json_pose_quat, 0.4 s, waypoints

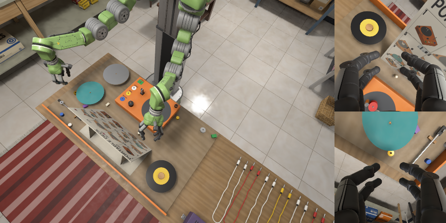R 700 -219 176, 2 -1 -100, 82 58 1, 39, tips 18 -28 147, 18 27 147, -18 27 147, -18 -27 147. L 661 412 234, 46 17 -87, 60 -78 17, 42, tips 18 29 146, 18 -29 146, -18 -30 147, -18 30 147. Base. Camera 876 588 1114, -39 -20 -90, -61 78 10
{"right": {"position": [0.700, -0.219, 0.176], "rotation": [0.010, 0.459, 0.888, 0.002], "gripper": 0.039, "thumb": [0.018, -0.028, 0.147], "index": [0.018, 0.027, 0.147], "middle": [-0.018, 0.027, 0.147], "ring": [-0.018, -0.027, 0.147]}, "left": {"position": [0.661, 0.412, 0.234], "rotation": [0.001, -0.908, -0.330, -0.256], "gripper": 0.042, "thumb": [0.018, 0.029, 0.146], "index": [0.018, -0.029, 0.146], "middle": [-0.018, -0.030, 0.147], "ring": [-0.018, 0.030, 0.147]}, "base": [0.000, 0.000, 0.000]}

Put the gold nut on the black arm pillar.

{"right": {"position": [0.708, -0.220, 0.177], "rotation": [-0.002, 0.500, 0.866, -0.004], "gripper": 0.038}, "left": {"rotation": [0.002, -0.908, -0.330, -0.257], "ring": [-0.018, 0.030, 0.146]}}
